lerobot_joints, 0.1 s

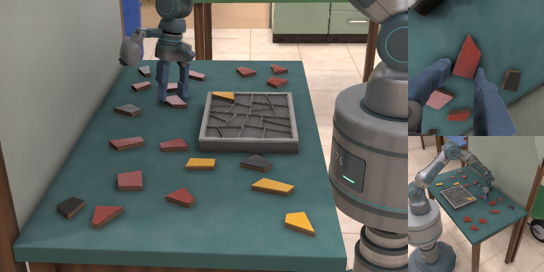R joints 40 40 97 16 38 23, 518 -357 22, 19 6 -98, 95 25 20, 51. Torso joints 140. Base. Camera 870 1006 604, -29 -85 -45, -94 33 -2
{"j1.pos": 40.2, "j2.pos": 39.5, "j3.pos": 97.5, "j4.pos": 16.0, "j5.pos": 37.7, "j6.pos": 22.7, "grip.pos": 56, "t1.pos": 140.1, "forward.pos": 0.0, "left.pos": 0.0, "turn_left.pos": 0.0}

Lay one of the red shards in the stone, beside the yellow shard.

{"j1.pos": 40.2, "j2.pos": 39.8, "j3.pos": 97.7, "j4.pos": 16.2, "j5.pos": 37.2, "j6.pos": 22.5, "grip.pos": 56, "t1.pos": 140.1, "forward.pos": 0.2, "left.pos": 0.0, "turn_left.pos": 0.0}
